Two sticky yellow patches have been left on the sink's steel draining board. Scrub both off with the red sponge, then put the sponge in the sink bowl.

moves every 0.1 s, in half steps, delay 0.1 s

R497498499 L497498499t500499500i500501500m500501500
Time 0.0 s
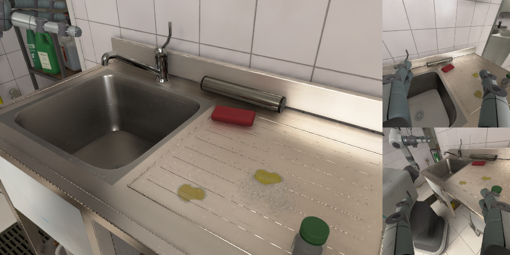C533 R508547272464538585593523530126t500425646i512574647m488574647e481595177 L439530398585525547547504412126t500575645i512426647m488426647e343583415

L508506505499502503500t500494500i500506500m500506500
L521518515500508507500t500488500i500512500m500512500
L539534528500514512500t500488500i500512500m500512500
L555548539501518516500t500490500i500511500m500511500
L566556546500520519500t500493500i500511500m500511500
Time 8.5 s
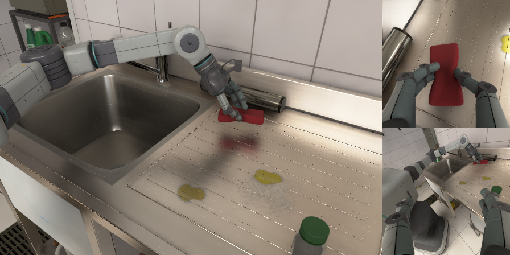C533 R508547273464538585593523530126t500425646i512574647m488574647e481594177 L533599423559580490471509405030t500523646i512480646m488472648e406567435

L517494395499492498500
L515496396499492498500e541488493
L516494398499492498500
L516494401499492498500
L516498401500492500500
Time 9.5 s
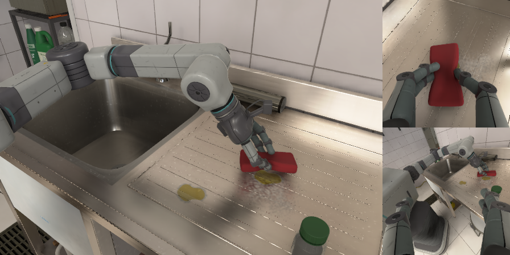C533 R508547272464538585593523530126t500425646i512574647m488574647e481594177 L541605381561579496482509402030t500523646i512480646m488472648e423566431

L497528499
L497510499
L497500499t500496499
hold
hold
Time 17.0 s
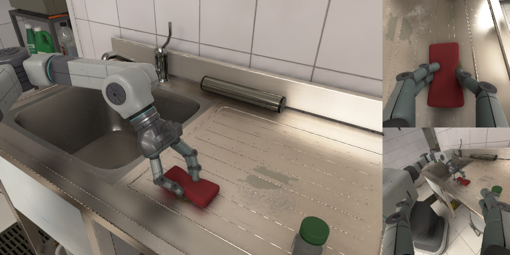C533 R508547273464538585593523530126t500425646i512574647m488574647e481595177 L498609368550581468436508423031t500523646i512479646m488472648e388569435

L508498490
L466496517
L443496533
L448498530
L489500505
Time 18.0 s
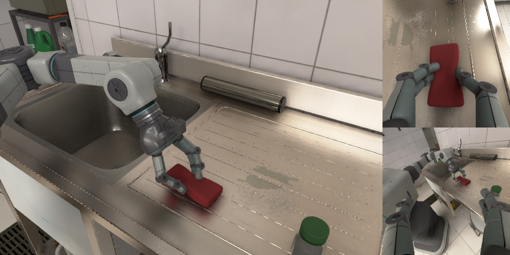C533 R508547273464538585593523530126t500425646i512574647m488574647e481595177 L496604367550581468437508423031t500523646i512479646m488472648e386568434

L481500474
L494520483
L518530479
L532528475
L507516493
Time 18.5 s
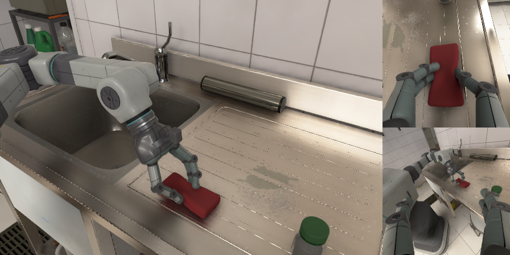C533 R508547273464538585593523530126t500425646i512574647m488574647e481595177 L497608361550581468436508423031t500523646i512479646m488472648e392568435

L468504520
L445498537
L449498535
L488498507
L529498482500500500500
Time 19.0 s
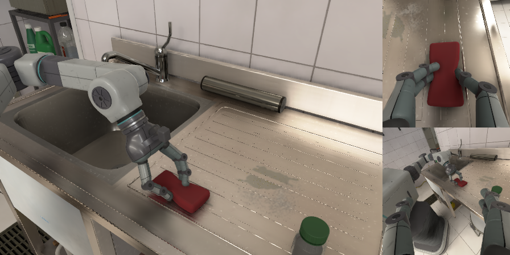C533 R507547272464538585593522530126t500425646i512574647m488574647e481595177 L489609367550580468437509423031t500523646i512479646m488472648e379568433

L553500467
L548498468
L509496492
L468496520
L447498536
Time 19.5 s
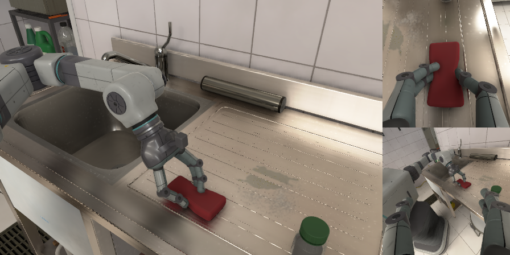C533 R508547273464537585593523530126t500425646i512574647m488574647e481595177 L495609364550580468437509423031t500523646i512479646m488472648e387568435

L450498534e435506491
L489498509
L526498481
L529500479
L513498490
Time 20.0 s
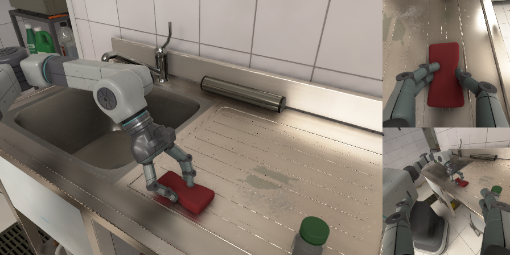C533 R508547273464538585593523530126t500425646i512574647m488574647e481595177 L494609365550580468436509423031t500523646i512479646m488472648e385569434

hold
hold
hold
hold
hold
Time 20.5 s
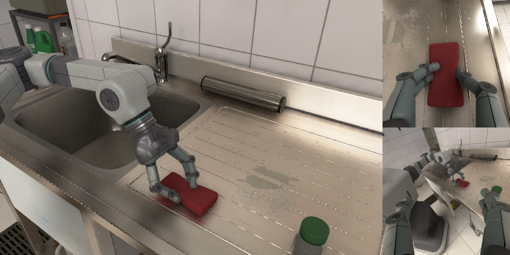C533 R508547273464538585593523530126t500425646i512574647m488574647e481594177 L494609365550580468437509423031t500523646i512479646m488472648e385569434

hold
hold
hold
hold
hold
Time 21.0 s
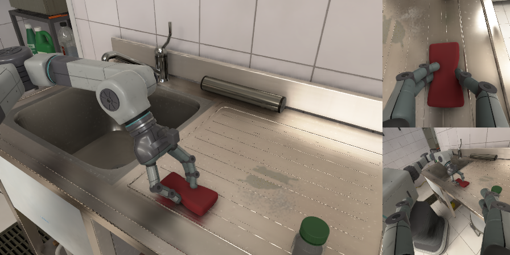C533 R508547273464538585593523530126t500425646i512574647m488574647e481594177 L494609365550580468437509423031t500523646i512479646m488472648e385569434

hold
L499478498
L496462498
L490464492
L483480485
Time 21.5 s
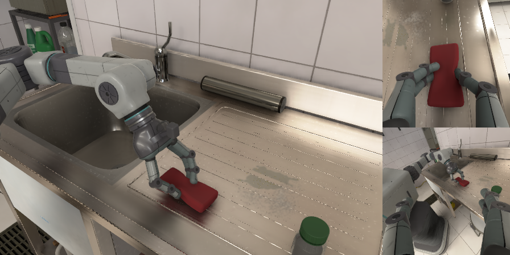C533 R508547273464538585593523530126t500425646i512574647m488574647e481594177 L493604364550580468437509423031t500523646i512479646m488472648e385568434

L484500486
L495518489
L519526481
L532526475
L506514491
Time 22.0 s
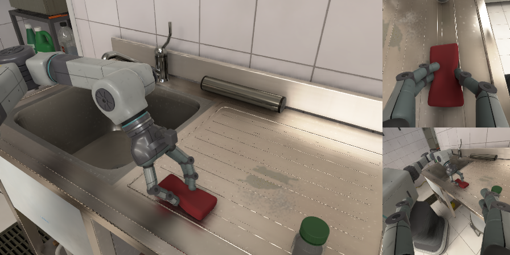C533 R508547273464538585593523530126t500425646i512574647m488574647e481594177 L495608360550580468436509423031t500523646i512479646m488472648e390568435

L468504517
L444498531
L445498529
L484498505
L528500478
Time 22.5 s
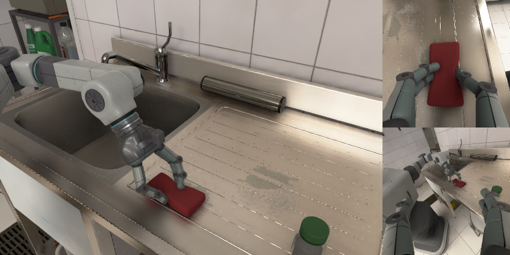C533 R507547272464538585593522530126t500425646i512574647m488574647e481594177 L487609365551580468437509423031t500523646i512479646m488472648e377568433

L551500461
L546498464
L507496489
L466496517
L443496533
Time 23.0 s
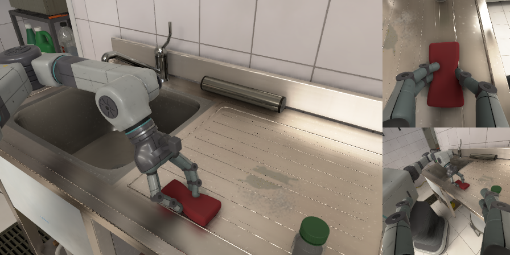C533 R508547273464537585593523530126t500425646i512574647m488574647e481594177 L492609360550580468437509423031t500523646i512479646m488472648e386568434

L448498530e432508489
L486500504
L527500476
L551498461
L546498464
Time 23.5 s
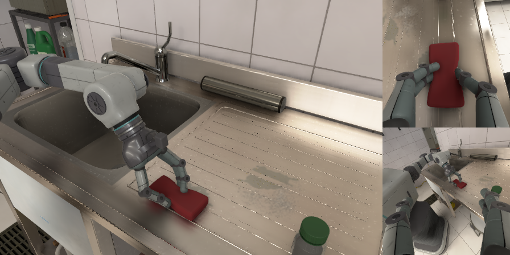C533 R508547273464538585593523530126t500425646i512574647m488574647e481595177 L492609360550580468437509423031t500523646i512479646m488472648e387569435

L505498490
L469496515
L466496517
L482498509
hold
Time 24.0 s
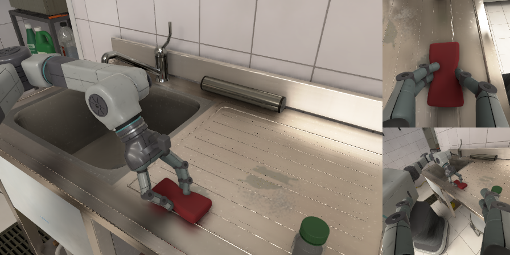C533 R508547272464538585593522530126t500425646i512574647m488574647e481595177 L489609360550580468437509423031t500523646i512479646m488471648e384569434

hold
L499498498
L503486501500496500500
L512462504500488500500
L532446510500480500500
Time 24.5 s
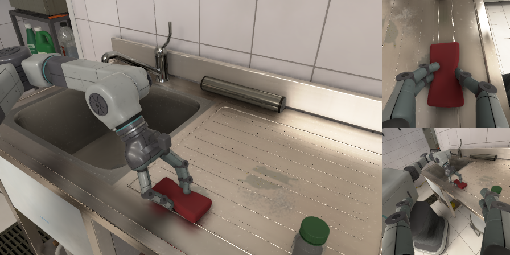C533 R508547273464538585593523530126t500425646i512574647m488574647e481595177 L491606361551580470440509421031t500523646i512479646m488471648e386568434

L557450519499476498500
L578462527501472497500
L589480529501470497500
L592490530499470498500e585488496
L595496530499470498500
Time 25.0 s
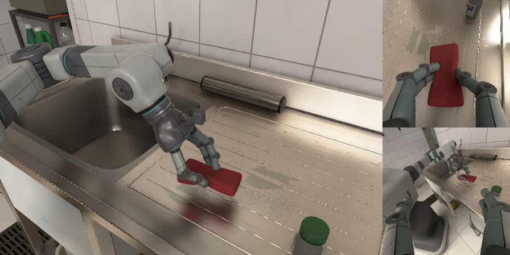C533 R508547273464538585593523530126t500425646i512574647m488574647e481595177 L511599368558580482461508408031t500523646i512479646m488471648e404567435

L591496533501470497500
L590500531502470499500
L578506527502476499500
L559522519501486497500
L535538514501494497500
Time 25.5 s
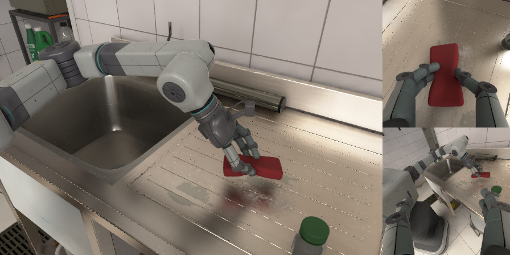C533 R508547272464538585593523530126t500425646i512574647m488574647e481595177 L533601376561579495481509402031t500523646i512479646m488471648e420565432

L516544507
L503540501
L497522499
hold
hold
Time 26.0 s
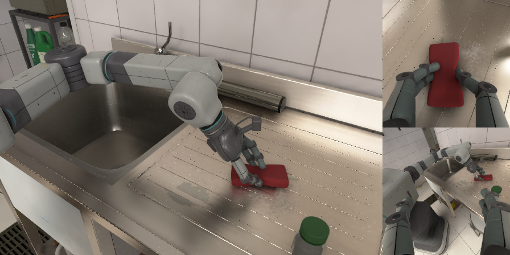C533 R508547272464538585593523530126t500425646i512574647m488574647e481595177 L535609377561579496482509402031t500523646i512479646m488471648e421567432

L499500498
hold
L506498499
L528498496
L536498494
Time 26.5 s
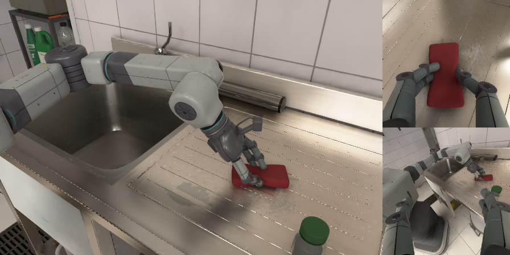C533 R508547273464538585593523530126t500425646i512574647m488574647e481595177 L537609377561579496482509402031t500523646i512479646m488471648e423567431

L501498494
L458498500
L434496504e452496514
L444496504
L493496497
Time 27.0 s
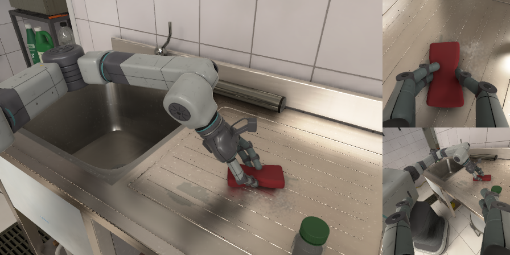C533 R508547272464538585593522530126t500425646i512574647m488574647e481594177 L530609377562579496482509402031t500523646i512479646m488471648e417566433

L541502491
L564500486
L549498488
L498496497
L454496503
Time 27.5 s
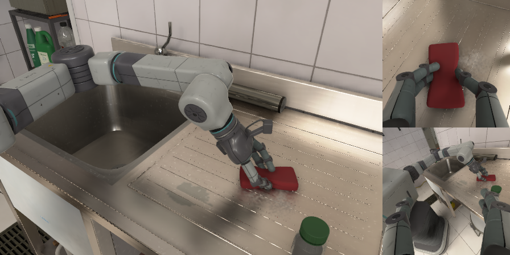C533 R509547272463537585593523530126t500425646i512574647m488574647e481594177 L539609375561579496482509402031t500523646i512479646m488471648e425567430

L430496506
L447498502
L495498496
L541498491
L563498487e563494480
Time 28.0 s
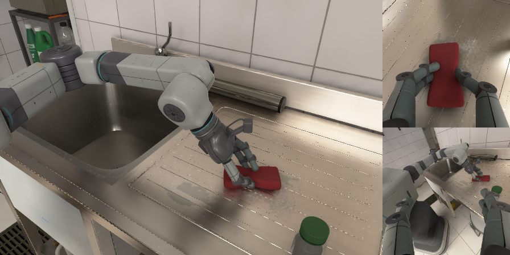C533 R508547272464538585593523530126t500425646i512574647m488574647e480594177 L534609375561579496482509402031t500523646i512479646m488471648e421567431

L547498489
L500496496
L454498503
L435498505
L447498502
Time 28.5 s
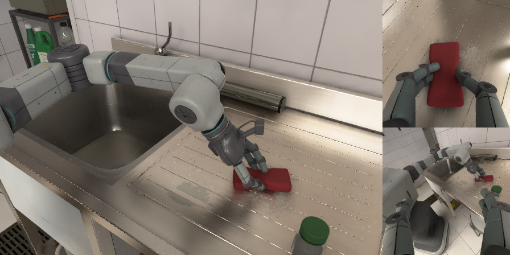C533 R508547272464538585593523530126t500425646i512574647m488574647e480594177 L532609374561579496482509402031t500523646i512479646m488471648e420566432

L495498496
L533498493
L533498493
hold
hold
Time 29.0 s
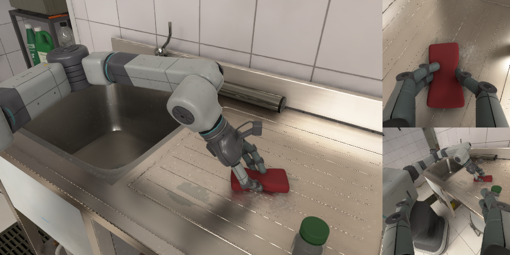C533 R508547272464537585593523530126t500425646i512574647m488574647e480594177 L535609373561579496482509402031t500523646i512479646m488471648e423567431

hold
hold
hold
hold
hold
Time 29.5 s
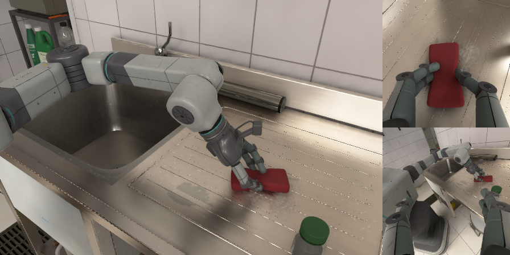C533 R508547272464538585593523530126t500425646i512574647m488574647e480594177 L535609373561579496482509402031t500523646i512479646m488471648e422567431

L481474512499498503500
L462452526500496504500
L441446542499496506500
L423458555500494507500
L416474562500494507500
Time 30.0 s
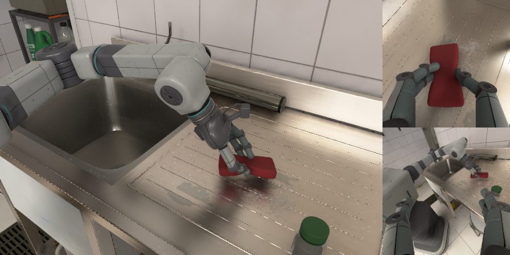C533 R508547272464537585593523530126t500425646i512574647m488574647e480594177 L524601381558581498485508401031t500523646i512479646m488471648e411565434

L412488562500494507500
L412496562500496507500
L412496562500496507500
L413494564500494507500e410514495
L414494563500494507500e415520489
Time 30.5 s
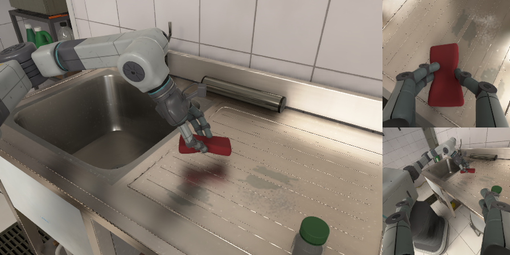C533 R508547273464538585593523530126t500425646i512574647m488574647e481594177 L501599398554584501489507401031t500523646i512479646m488471648e384568434

L414496563499494510500
L412492562500494507500
L413496561500496507500
L412496562501496509500
L413496561501494509500e435512468
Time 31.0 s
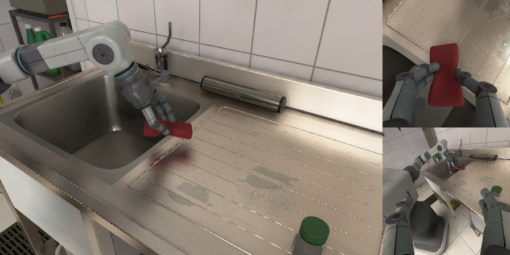C533 R508547273464538585593523530126t500425646i512574647m488574647e481594177 L478599415548588502493506400031t500523646i512479646m488471648e361572427

L414496563500494507500e436518465
L414496563500494507500e442516463
L414494563500494507500e446508463
L424496552500496507500e459506469
L438494541499496506500e475506478
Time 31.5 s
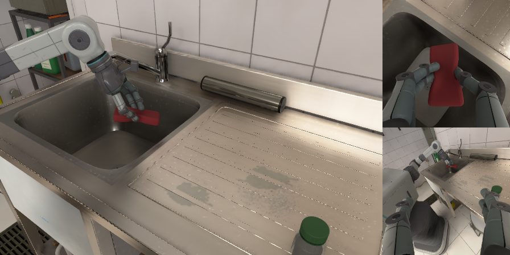C533 R508547273464538585593523530126t500425646i512574647m488574647e481595177 L457599431542591504498506400031t500523646i512479646m488471648e344576417

L464496525500498504500
hold
L499498498
hold
L498500497
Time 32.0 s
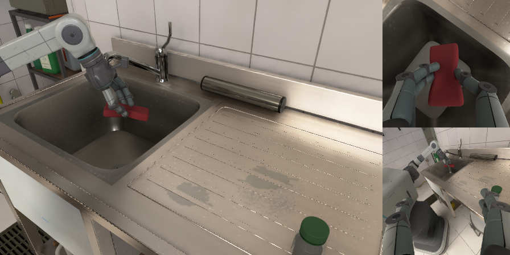C533 R508547273464538585593523530126t500425646i512574647m488574647e481594177 L453598435540592505499506400031t500523646i512479646m488471648e342577415

L498526497
L499556498500498500500
L499580498e488506489
L498594497501498502500e488508489
L498600497501498502500e493508493
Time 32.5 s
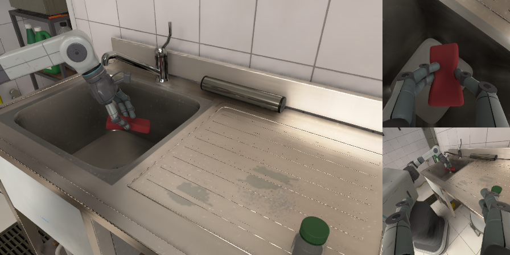C533 R508547273464538585593523530126t500425646i512574647m488574647e481595177 L453615435539592505500506400031t500523646i512479646m488471648e339578412

L498598497e498504497
L499598498500498500500e500504500
L496602498e508500505
L499600498499498503500e512502511
L499598498e517504515
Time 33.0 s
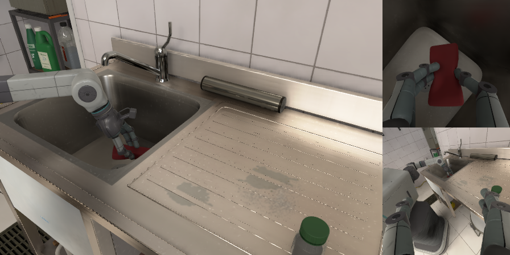C533 R508547273464538585593523530126t500425646i512574647m488574647e481594177 L453642434538592505501505400031t500523646i512479646m488471648e338578412

L499600498500498500500e520508516
L498596497500498500500e520510516
L498582497
L499566498
L499554498e520504516
